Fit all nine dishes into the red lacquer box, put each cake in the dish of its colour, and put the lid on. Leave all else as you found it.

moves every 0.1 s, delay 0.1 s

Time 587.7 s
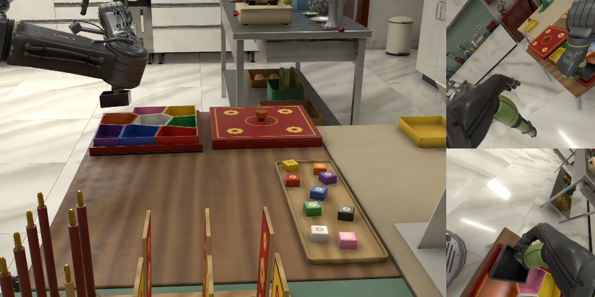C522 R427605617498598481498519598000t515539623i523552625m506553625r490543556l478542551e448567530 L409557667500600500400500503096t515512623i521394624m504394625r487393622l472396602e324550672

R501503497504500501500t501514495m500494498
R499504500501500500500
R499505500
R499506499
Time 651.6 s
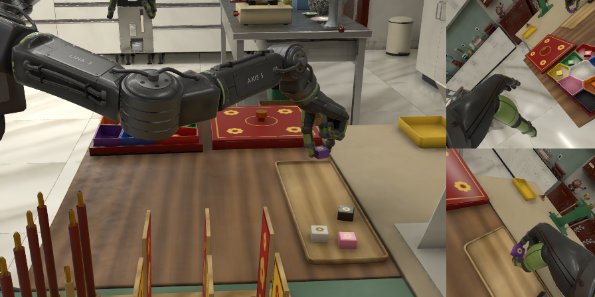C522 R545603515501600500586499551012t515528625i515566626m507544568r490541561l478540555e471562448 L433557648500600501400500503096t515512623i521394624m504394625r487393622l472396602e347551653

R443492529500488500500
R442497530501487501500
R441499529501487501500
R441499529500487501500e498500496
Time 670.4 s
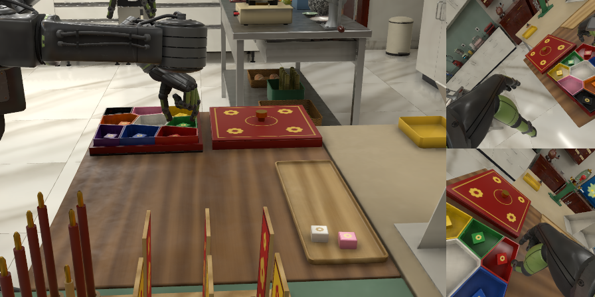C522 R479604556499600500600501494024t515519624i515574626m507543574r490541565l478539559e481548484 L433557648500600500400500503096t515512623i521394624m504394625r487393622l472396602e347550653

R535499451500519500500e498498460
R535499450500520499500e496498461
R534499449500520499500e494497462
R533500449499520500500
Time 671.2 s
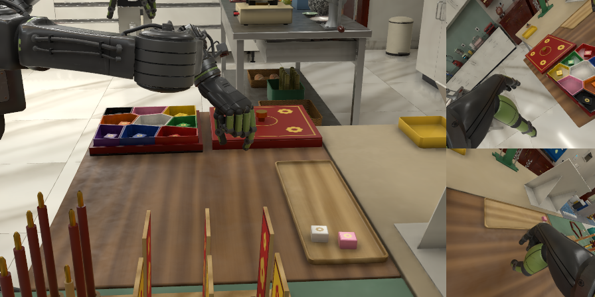C522 R509604513499600501578501438024t515520624i515574626m507543574r490541565l478539559e476547452 L433557648500600501400500503096t515512623i521394624m504394625r487393622l472396602e347551653

R530499447499522499500e492496482
R529499447499523499500e492497483
R528499446500524499500
R528499447500525499500
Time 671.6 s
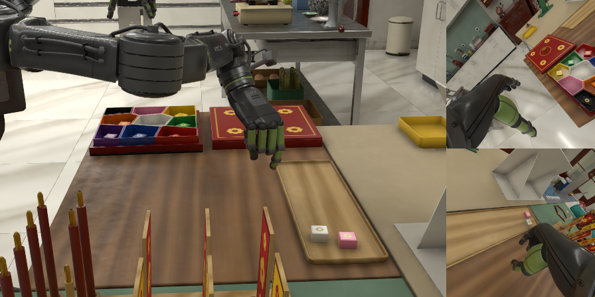C522 R522604490499600500553501415024t515520624i515574626m507543574r490541565l478539559e472546445 L433557648500600501400500503096t515512623i521394624m504394625r487393622l472396602e347551653

R529499447499526500500
R528500447499527500500
R526504449499526499500
R525508453499525499500
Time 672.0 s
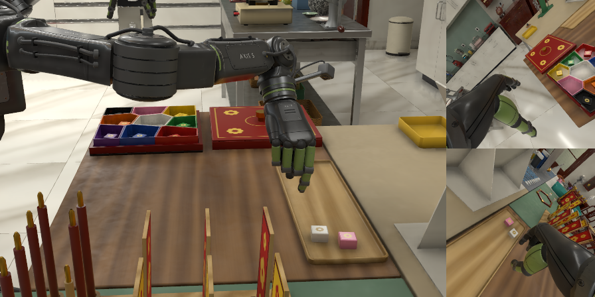C522 R535604467499600500516501401024t515520624i515574626m507543574r490541565l478539559e472547445 L433557648500600501400500503096t515512623i521394624m504394625r487393622l472396602e347551653

R518515467499519499500e509505518
R510518481500511499500
R504511492500505499500
hold
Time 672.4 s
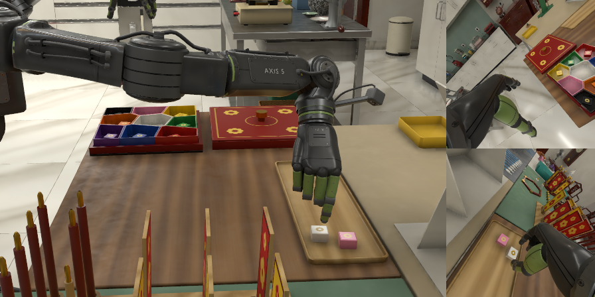C522 R542611454499600500491500400024t515520624i515574626m507543574r490541565l478539559e475550450 L433557648500600501400500503096t515512623i521394624m504394625r487393622l472396602e348551653

hold
R499499501
hold
R496499501500497500500
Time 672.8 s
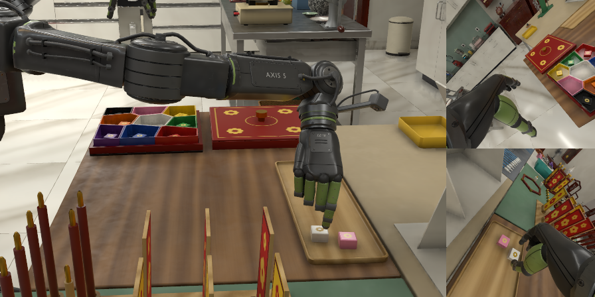C522 R542612454500600500491500400024t515520624i515574626m507543574r490541565l478539559e475550451 L433557648500600501400500503096t515512623i521394624m504394625r487393622l472396602e347551653

R493500501500495500500
R494505500500496499500
R496511500500498499500
R498514500500499500500
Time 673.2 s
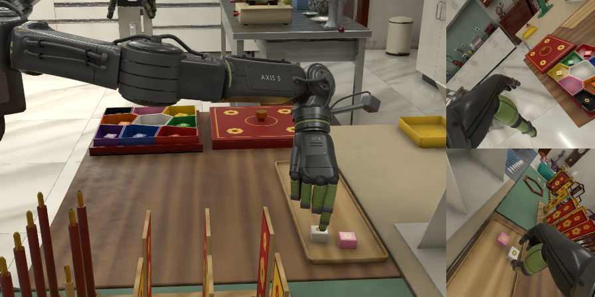C522 R540614454501600500496500400024t515520624i515574626m507543574r490541565l478539559e473550447 L433557648500600501400500503096t515512623i521394624m504394625r487393622l472396602e347551653

R499514501t500505500i500494500
R499511501
R499507500i500494500
R499503500t500504500i500493500
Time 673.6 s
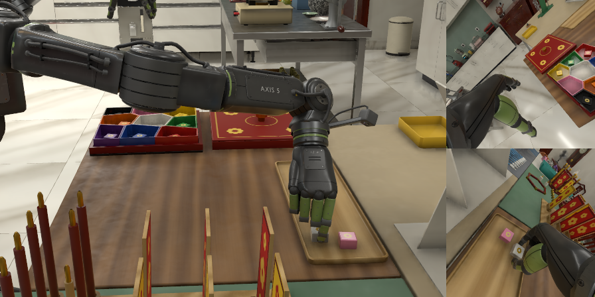C522 R540620454500600500497500400017t515524624i515569626m507543574r490541565l478539559e474553449 L433557648500600501400500503096t515512623i521394624m504394625r487393622l472396602e348551653

Rt500504500i500493500
R499499500t500504500i501493500
Rt501502500i501496499
Rt501504499i501494498m500500498r500500499l500500499
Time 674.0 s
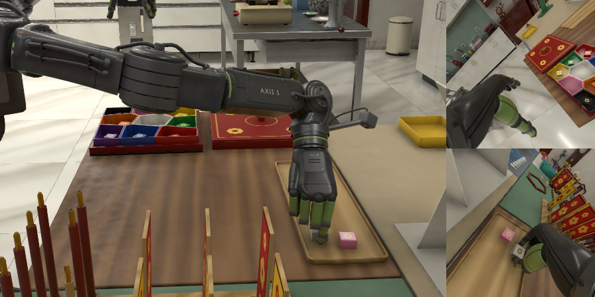C522 R540620454500600500497500400014t515525625i515565626m507543574r490541565l478539559e474553449 L433557648500600501400500503096t515512623i521394624m504394625r487393622l472396602e348551653

Rm500500497r500500497l501500497
Ri500496499
Rt500504499m500500497r500500497
Rl500501498
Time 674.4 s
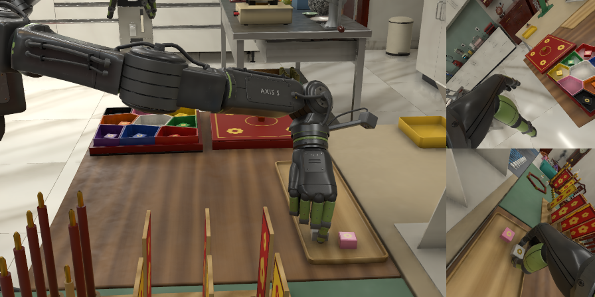C522 R540620454500600500497500400014t515525624i515564626m507543571r490541563l479539557e474553449 L433557648500600501400500503096t515512623i521394624m504394625r487393622l472396602e348551653

hold
R498498500
hold
hold
hold
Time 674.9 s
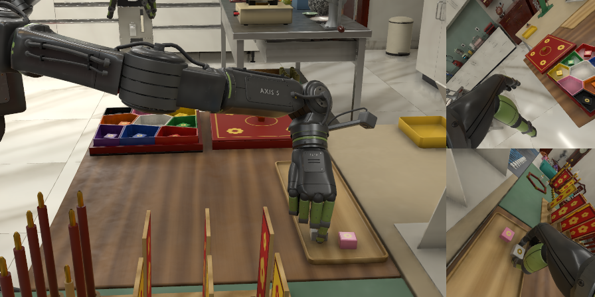C522 R540620454500600500497500400014t515525624i515564626m507543569r490541561l479540555e474553448 L433557648500600501400500503096t515512623i521394624m504394625r487393622l472396602e348551653

R499487500
R498474502500499500500
R497462507500495500500
R494458514500490500500
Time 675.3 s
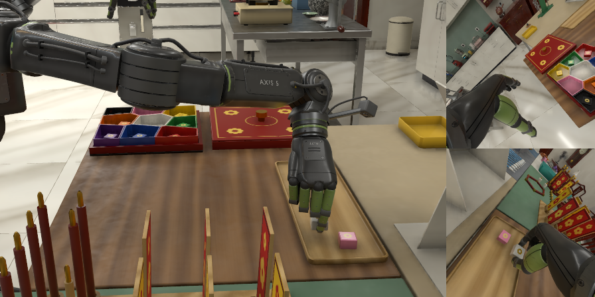C522 R540611456500600500500500400014t515525624i515564626m507543569r490541561l479540555e473549446 L433557648500600501400500503096t515512623i521394624m504394625r487393622l472396602e348551653

R490467527500482500500e495484489
R487481538500474500500
R484492545500471500500
R483497548501471500500
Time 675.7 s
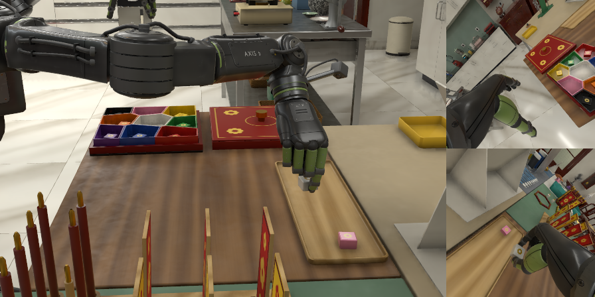C522 R535601470501600500534500406014t515525624i515564626m507543569r490541561l479540555e471545442 L433557648500600501400500503096t515512623i521394624m504394625r487393622l472396602e348551653

R481499550501471501500
R480499552501471501500
R478499555501471500500
R475499556500472500500e507497512
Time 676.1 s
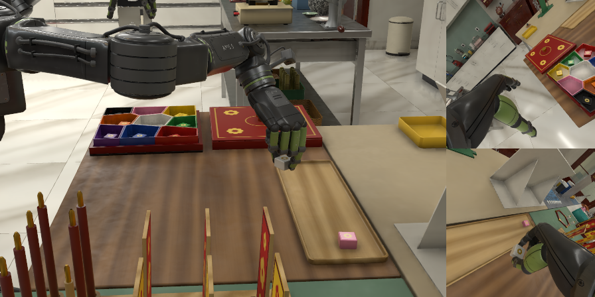C522 R526601493500600501570501429014t515525624i515564626m507543569r490541561l479540555e472546444 L433557648500600501400500503096t515512623i521394624m504394625r487393622l472396602e348551653

R473499556500472500500
R473499555501473500500
R471499554501474501500
R469499553500474501500
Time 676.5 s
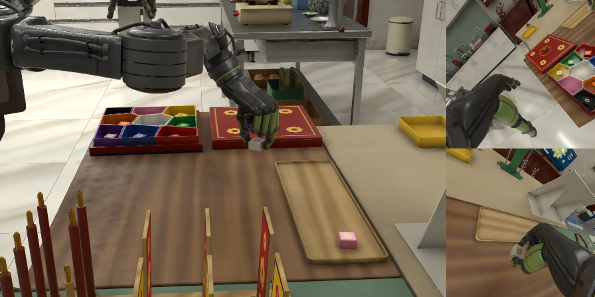C522 R514601517500600501593501463014t515525624i515564626m507543569r490541561l479540555e475546452 L433557648500600501400500503096t515512623i521394624m504394625r487393622l472396602e347551653

R467499553500474500500e509501524
R466499552501475500500e509499527
R465499551501476500500e509498528
R463500549500477501500e508501531 Le502502500
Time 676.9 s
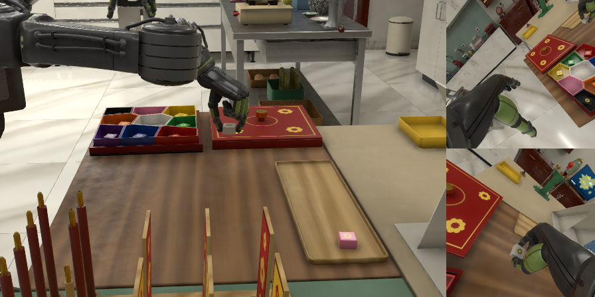C522 R500602540499600500600501500014t515525624i515564626m507543569r490541561l479540555e479546464 L433557648500600501400500503096t515512623i521394624m504394625r487393622l472396602e348551653

R462497548501477500500e506501533
R461498547501477500500e505500533
R459500546500477501500e503503537
R458499545500477501500e502502536
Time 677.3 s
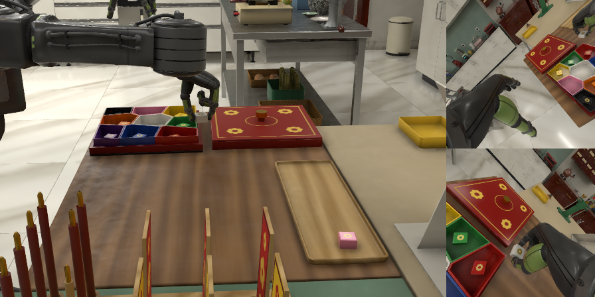C522 R483601561499600500594501534014t515525624i515564626m507543569r490541561l479540555e481546479 L433557648500600501400500503096t515512623i521394624m504394625r487393622l472396602e347551653

R457499544501477500500e500501536
R456501542501477500500e497501539
R456501540501478500500
R458506535500479500500
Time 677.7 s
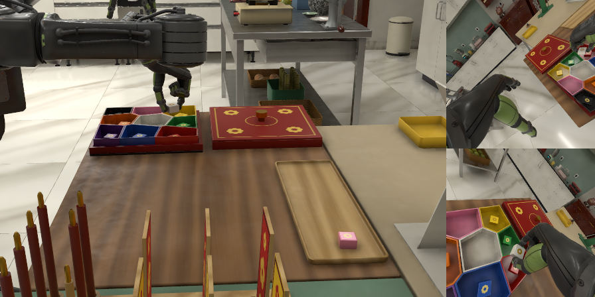C522 R464602580499600499577501564014t515525624i515564626m507543569r490541561l479540555e480547496 L433557648500600501400500503096t515512623i521394624m504394625r487393622l472396602e347551653

R466509527501484500500
R477512517501489501500
R488508507
hold
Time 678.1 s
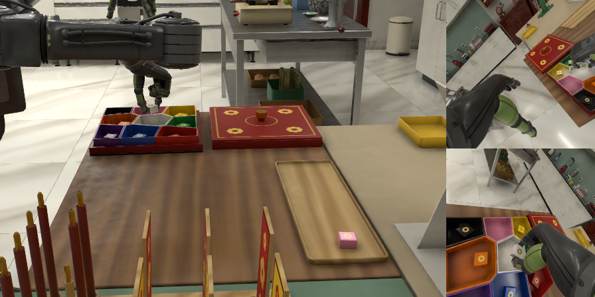C522 R453606588499600499565501576014t515525624i515564626m507543569r490541561l479540555e478550504 L433557648500600500400500503096t515512623i521394624m504394625r487393622l472396602e347551653

hold
hold
R500499499
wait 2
R501499498
hold
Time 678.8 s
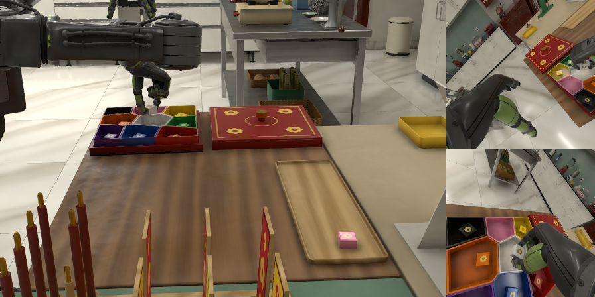C522 R453606588499600500565501576014t515525624i515564626m507543569r490541561l479540555e478550504 L433557648500600500400500503096t515512623i521394624m504394625r487393622l472396602e347551653

hold
hold
R502504500500499499500
R505510500
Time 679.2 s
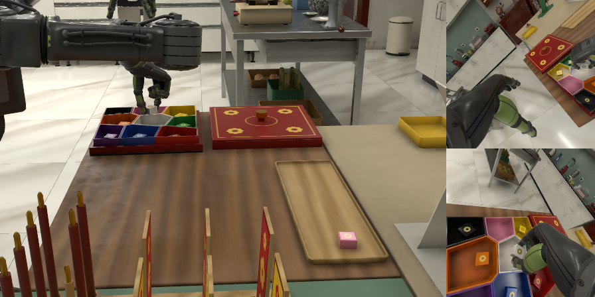C522 R453607588499600500565501576014t515525624i515564626m507543569r490541561l479540555e478551504 L433557648500600500400500503096t515512623i521394624m504394625r487393622l472396602e347551653

R504516499501499499500e499507499
R501519499e499509499
R500518499e498508502
R499514499e498510501
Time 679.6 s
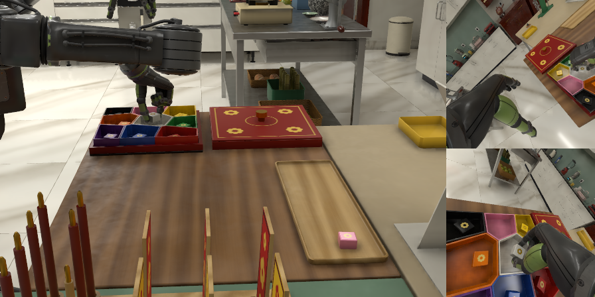C522 R455614588500600500564500577014t515525624i515564626m507543569r490541561l479540555e477554504 L433557648500600501400500503096t515512623i521394624m504394625r487393622l472396602e347551653

R500509499e499506500
R500506499i500497499m500500499r500500499e499504501
R500502499t500501500i500499500r500500499
Rt500499500i500501500m500500501r500500501
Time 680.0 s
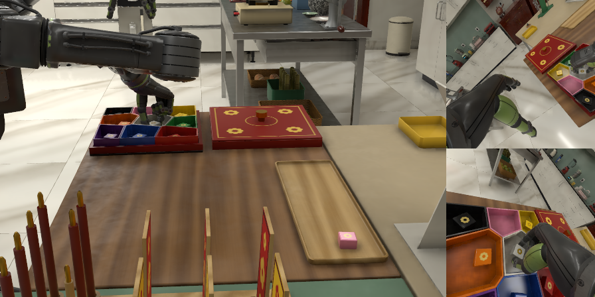C522 R455618589500600500564500577014t515525624i515565626m507543569r490541561l479540555e477556504 L433557648500600501400500503096t515512623i521394624m504394625r487393622l472396602e347551653

Rt500496500i500503500m500500501r500500501
Rt500496500i500504500
hold
Rt500501500i500504500m500500502r500500502l500500502
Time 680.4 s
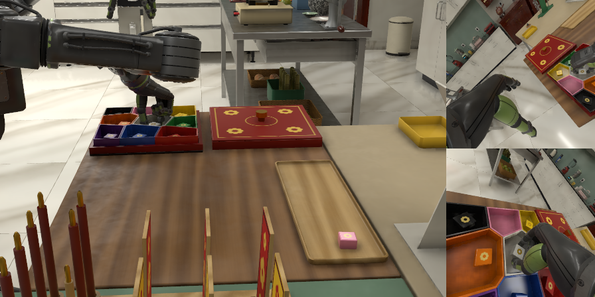C522 R455618589500600500564500577019t515522624i515568626m507543570r490541562l479540555e477556504 L433557648500600501400500503096t515512623i521394624m504394625r487393622l472396602e347551653

hold
Ri500501500
Rm499500502r500500502l500500502
Rm499500502
Rr500500502
Rm500500502l500499501
R499497499
R499488499
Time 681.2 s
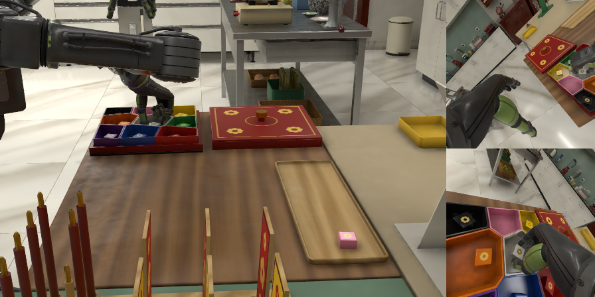C522 R455618589500600500564500577019t515523624i515571626m506543574r490541566l478540559e477556504 L433557648500600500400500503096t515512623i521394624m504394625r487393622l472396602e347551653

R501477497t500496500i500504500l501500501
R507469490500502500500
R514469481500504500500
R525477467500507500500e508483466
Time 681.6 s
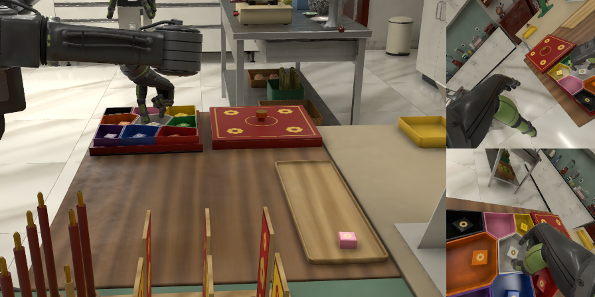C522 R457608586500600501565499576024t515520624i515574626m506543574r490541566l479539560e479550499 L433557648500600500400500503096t515512623i521394624m504394625r487393622l472396602e347551653

R534486456500509500500
R537494450499509500500
R537498449499509500500
R537500449500510500500e496495444
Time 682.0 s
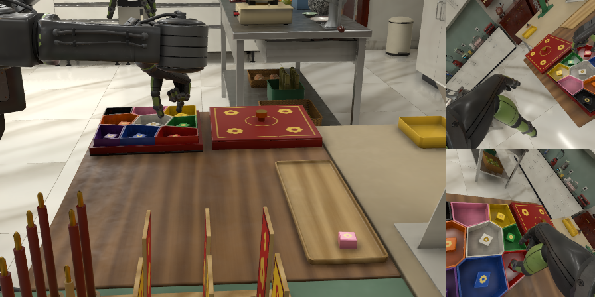C522 R471603568500600500574500567025t515519624i515575626m506543574r490541566l479539560e481547477 L433557648500600501400500503096t515512623i521394624m504394625r487393622l472396602e347550653

R537499450500510500500
R536499450499510500500
R536499450500510500500
R536500449500510500500e482495455
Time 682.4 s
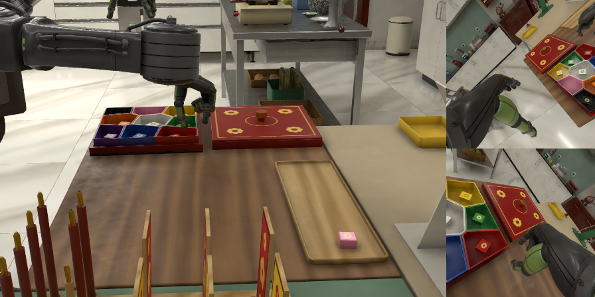C522 R487603546500600500583500555025t515519624i515575626m506543574r490541566l479539560e476546454 L433557648500600501400500503096t515512623i521394624m504394625r487393622l472396602e348551653

R537499448499510500500
R536499449499510500500
R534500449500510500500
R535499449500510499500
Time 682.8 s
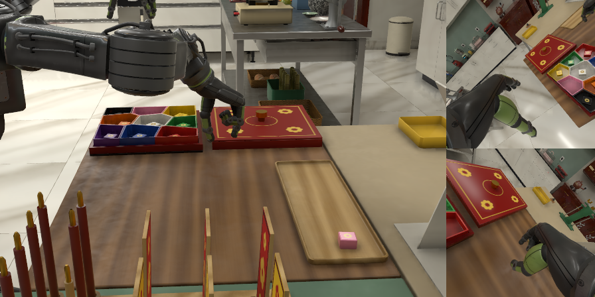C522 R503604524500600500591500542025t515519624i515575626m506543574r490541566l479539560e467545437 L433557648500600501400500503096t515512623i521394624m504394625r487393622l472396602e347551653

R535499448500510500500
R534499448500510500500
R533499448500510500500
R533499449499509499500
